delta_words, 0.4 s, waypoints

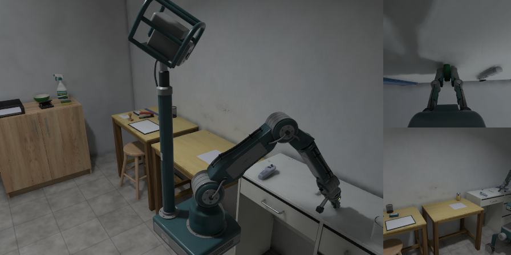R 665 824 1087, 47 81 34, -59 0 81, 12. Base. Camera 842, 0 37 93, 100 0 0

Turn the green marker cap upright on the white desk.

R right 3 up 3 away 3 tipnear 4 tipleft 6 close 2 B500500500
